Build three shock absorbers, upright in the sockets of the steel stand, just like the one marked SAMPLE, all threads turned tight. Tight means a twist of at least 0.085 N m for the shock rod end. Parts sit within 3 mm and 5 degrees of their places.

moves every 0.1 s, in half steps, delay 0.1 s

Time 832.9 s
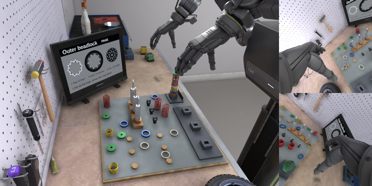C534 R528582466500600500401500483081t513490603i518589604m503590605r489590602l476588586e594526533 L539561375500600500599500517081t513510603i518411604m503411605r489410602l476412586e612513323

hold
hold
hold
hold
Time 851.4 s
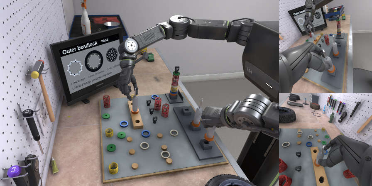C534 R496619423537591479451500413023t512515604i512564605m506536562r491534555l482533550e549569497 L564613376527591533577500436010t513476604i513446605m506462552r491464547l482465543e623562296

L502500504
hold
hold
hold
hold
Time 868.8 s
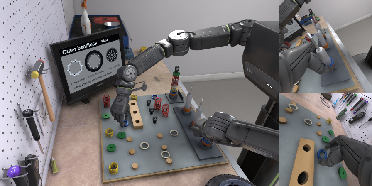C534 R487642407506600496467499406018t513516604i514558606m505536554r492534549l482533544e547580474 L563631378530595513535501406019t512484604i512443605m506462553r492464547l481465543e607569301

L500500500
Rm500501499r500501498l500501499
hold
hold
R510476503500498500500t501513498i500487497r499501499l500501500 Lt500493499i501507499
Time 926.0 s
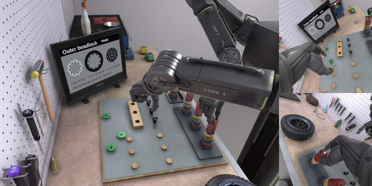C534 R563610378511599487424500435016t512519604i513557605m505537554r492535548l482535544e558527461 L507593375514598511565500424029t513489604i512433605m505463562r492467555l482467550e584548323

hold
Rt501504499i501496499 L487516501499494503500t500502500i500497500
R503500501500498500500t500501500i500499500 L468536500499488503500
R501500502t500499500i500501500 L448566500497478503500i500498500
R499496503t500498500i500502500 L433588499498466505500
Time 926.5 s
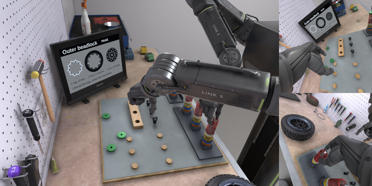C534 R563610377511599487425500434018t512518605i513558605m505537554r492535548l482535544e558527461 L502599375512599512570500429032t512491604i512430605m505463562r492467555l482467550e581550324

R491478510t500498500i500502500 L426604500496456506500e463536541
R477462518t500497500i500503500 L424612499495450509500
R442462532501502502500t500492500i500509500m500499503r500500502l500499502e495494558 L424612499493448509500
R407476546501504502500t500492500i500510500m500499506r500500503l500499503e481518575 L425612500493450509500
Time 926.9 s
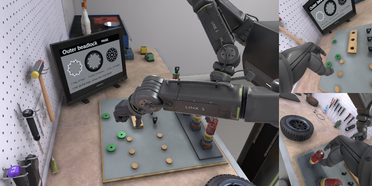C534 R559605379511599488425500434023t512515605i513562605m505537554r492535549l482534544e559525465 L491615374506599512585501447032t512491604i512430605m505463562r492467555l482467550e575557331

R377498559501506502500m500499506r500499503e474534580 L427612501494458507500
R362516565501508502500m500500505r500500502l501498503e475538573 L434608501496468506500
R358530564502508504500m500500503r500500502e479540556 L451592501495480504500
R358538564502510506500r500500502l501499502e481542542 L470570499
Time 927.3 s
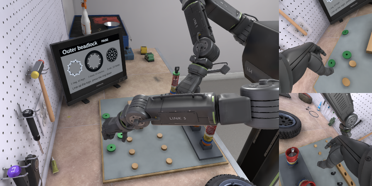C534 R538607389510599488422500437032t512509605i513570605m505536561r492535552l482532548e555530477 L479633374502599510594502465032t512491604i512430605m505463562r492467555l482467550e569567343

R361544561503510507500m500500501e480544532 L487540501
R361548561503512507500r500500502e477558529 L498518501
R361550561504512505500l500500501e474572526
R359554562504512505500e474576517
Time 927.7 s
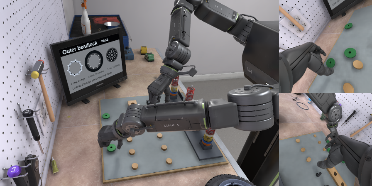C534 R515614399507599489419499442032t512508605i513570605m505536562r492534554l483532549e551539483 L477638374501600509594502467032t512491604i512430605m505463562r492467555l482467550e568572347

R361556561504510505500r500500501e478572505
R361558561502510506500r500499501l500501501
R362558558502510506500
R363560556502508506500
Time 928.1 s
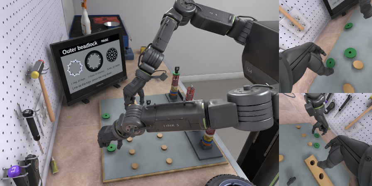C534 R491624409505599490416499446032t512508605i513570605m505536562r492534555l482533550e548551483 L477638374501600509594502467032t512491604i512430605m505463562r492467555l482467550e568572347

R368560553502506506500
R378560550
R407558538
R440552527
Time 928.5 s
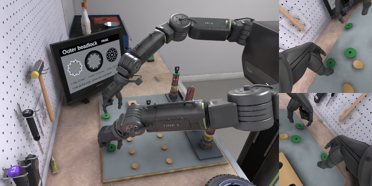C534 R470633417503600491415498448032t512508605i513570605m505536562r492534555l482533550e546569477 L477638374501600509594502467032t512491604i512430605m505463562r492467555l482467550e568572347

R473536513499502503500
hold
hold
hold
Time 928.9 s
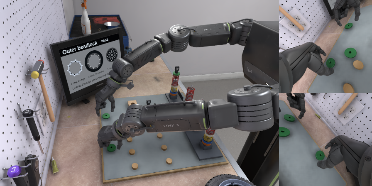C534 R466638419502600491414497449032t512508605i513570605m505536562r492534555l482533550e546575474 L477638374501600509594502467032t512491604i512430605m505463562r492467555l482467550e568572347

hold
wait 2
R506496498
R507496497 L507496501
hold
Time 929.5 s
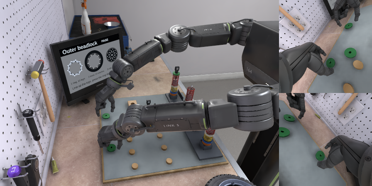C534 R466638418502600491414497449032t512508605i513570605m505536562r492533555l482533550e546575473 L477638374501600509594502467032t512491604i512430605m505463562r492467555l482467550e568572347

hold
hold
L504508500t500498500i500501500
L504516500t500494500i500505500
L504522500
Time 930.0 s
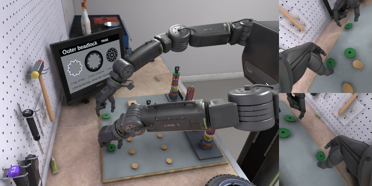C534 R467638418502600491414497449032t512508605i513570605m505536562r492534555l482533550e546575474 L477639374501600509594502467030t513489604i512431605m505463562r492467555l482467550e568573347

L504518500t500495500i500505500
L505512502t500496500i500505500
Lt500496500i500505500
Li500506500
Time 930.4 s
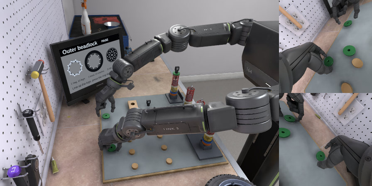C534 R466638418502600491414497449032t512508605i513570605m505536562r492534555l482533550e546575474 L477642374501600509594502467022t513484604i513437606m505463562r492467555l482467550e568575347

Lt500496500i500506500
Li500506500
Lt500501500i500502500
Lt501496499i501506498m500500499
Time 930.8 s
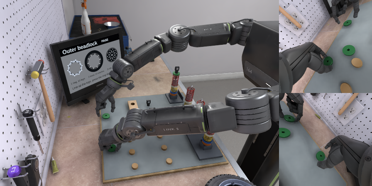C534 R467638418502600491414497449032t512508605i513570605m505536562r492533555l482533550e546575474 L477642374501600509594502467017t513482604i513441606m505463562r492467555l482467550e568575347

Lt501490498i502511497m500500497r500500498l500500498
Lt501485497i502513496
Lm500500497r500500497l501500498
R507502501t500505500i500495500 L513488501m500500497l501499498
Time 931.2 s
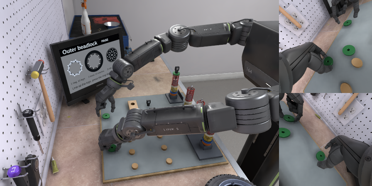C534 R466638418502600491414497449032t512508605i513570605m505536562r492534555l482533550e546575474 L477642374501600509594502467016t513481604i513443605m505463559r492467553l482467548e568575347

R508512503 L527470502501504502500r500500498
R508518503i500495500 L555452502501510502500m500500497r500500498l500500498
R507520501t500504500i500495500 L587436501500520500500e537414416
R506514500t500504500i500495500 L616428503502530499500t502486497m500500498r500500498l500500498e552410404
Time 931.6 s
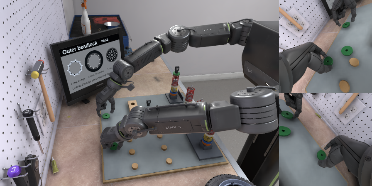C534 R467641418502600491414497449025t512513605i513564605m505536562r492534555l482533550e546576474 L483636375500600509593503462016t512481604i513443605m505463556r492467551l482467546e571566339

Rt500504500i500495500 L634424506501538497500m500500498r500500498e564418403
Rt500504500i500495500 L641424508501546497500e573440403
Rt500504500i500495500 L643424507499552498500m500499498r500499498l500499498e579460408
Rt500505500i500494500 L643424507501556497500e581478413
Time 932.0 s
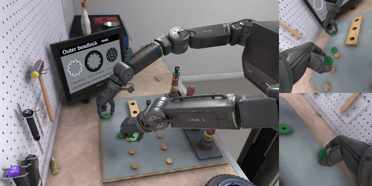C534 R467642418502600491414497449019t512517605i513559606m505536562r492534555l482533550e546577473 L502626375502600508584503445016t513481604i513443605m505463554r492467549l482466544e582553323

Rt500503499i500497499 L643426507501558497500e581488422
Rt501508498i501492498m500500499r500500499l500500499 L643426507501558497500e578492432
Rt501513497i502487496m500500497r500500497l500500498 L644428509499556498500i501512497r500499499e577492441
Rt501514497 L644430509499552498500e576494448
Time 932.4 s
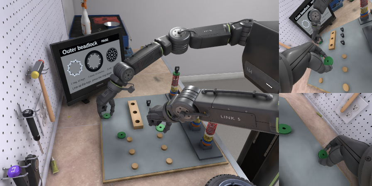C534 R467642418502600491414497449016t512518604i513558605m505536561r492533555l482533550e546577473 L525614376505600507563503422016t513481604i513443605m505462553r492466548l482465543e596550311

Rt501514497i502486496m500500497l501500498 L644432509501548497500e579494451
Rm500500497r500500498l501500498 L643434507501540497500e578494458
Rr500500498 L639440506501530497500r499499500e579496461
Rt502514497m500500497r500500498l500500498 L623454506499520498500e572500469
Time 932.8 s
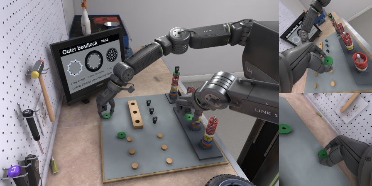C534 R467642418502600491414497449016t512519604i513557605m505536557r492533552l483533547e546577473 L550602377506600506540503408016t513481604i513443605m505462553r492465547l482465543e609549303

L597474506499512498500e554504478
Rm500500498r500500498l500500498 L564492504
L534502504
Rm500501498r499501498l500501498 L514506503
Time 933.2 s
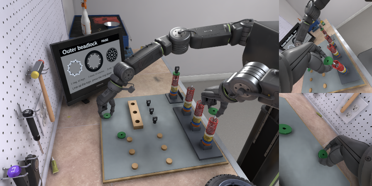C534 R467642418502600491414497449016t512519604i513557605m505536555r492533550l482533545e546577473 L563600377507600505535503406016t513481604i513443605m505462553r491464547l482465543e617550299

hold
R503498503
L503500501
Rr500501499l500501499
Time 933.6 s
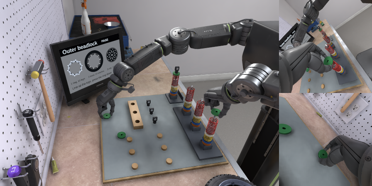C534 R467642418502600491414497449016t512519604i513557605m505537553r491534548l482534544e546577473 L563600377507600505535502406016t513481604i513443605m505462553r491464547l482465543e617550299

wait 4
R503498503 L502500504
R502498506
hold
hold
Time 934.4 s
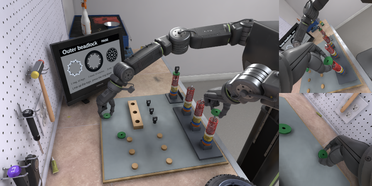C534 R467642418502600491414497449016t512519604i513557605m505537553r492535547l482535543e546577473 L563601377507600505535502406016t513481604i513443605m505462553r491464547l482465543e617550299

hold
R504498500
hold
L501500502
L500502500
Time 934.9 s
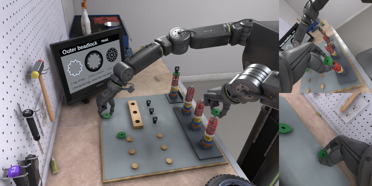C534 R467642418502600491414497449016t512519604i513557605m505537553r492535547l482535543e546577473 L563601377507600505535502406016t513481604i513443605m505462553r491464547l482465543e617550299

L500506500
R503498503 L501510502
L501512502
L501514502
